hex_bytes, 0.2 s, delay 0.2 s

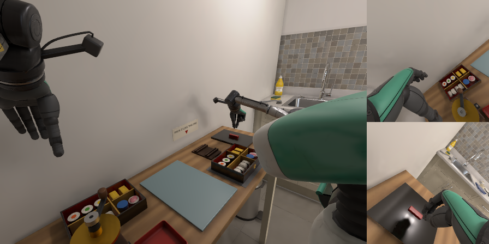R 292 391 968, 0 100 0, 59 -1 81, 0, tips 15 44 124, 24 52 125, 6 52 125, -10 40 64, -22 39 58. L -267 139 312, -1 100 1, 66 1 -75, 96, tips 15 12 123, 21 -106 124, 4 -106 125, -13 -107 122, -28 -104 102. Camera 488, -2 34 94, 100 5 0

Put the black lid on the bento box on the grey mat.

83684C8F48077FE8D7B908007687FB80786A7FC8008707FA8017FF8167FA80080D800800800800800800000800800800800800800800800800800800800800800800
